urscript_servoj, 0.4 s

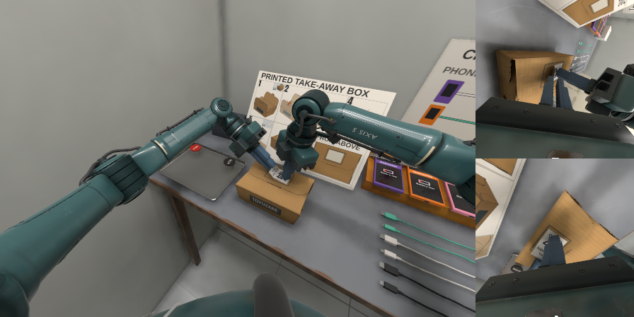R joints 83 25 -81 87 -97 91 -55, 506 -72 82, 4 7 -100, -89 -44 -6, 0. L joints 67 12 -56 54 109 -88 12, 527 -22 98, -33 -75 -58, -22 -53 82, 7. Torso joints 324. Base. Head 8 40. Camera 113 12 461, 76 11 -64, 14 -99 0
servoj([1.4442, 0.4277, -1.4211, 1.5116, -1.6889, 1.5814, -0.9644]) # right
rq_move(255) # right
servoj([1.1676, 0.2177, -0.9822, 0.9477, 1.9034, -1.5302, 0.2117]) # left
rq_move(239) # left
set_torso([0.324])
set_base([0.000, 0.000, 0.0000])
set_head([0.1407, 0.7005])

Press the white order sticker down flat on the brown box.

servoj([1.4649, 0.3630, -1.4557, 1.4371, -1.6845, 1.6501, -0.9644]) # right
rq_move(254) # right
servoj([1.1373, 0.4057, -0.9277, 1.2033, 1.9142, -1.4646, 0.4046]) # left
rq_move(236) # left
set_base([0.000, 0.000, -0.0002])
set_head([0.1435, 0.7004])
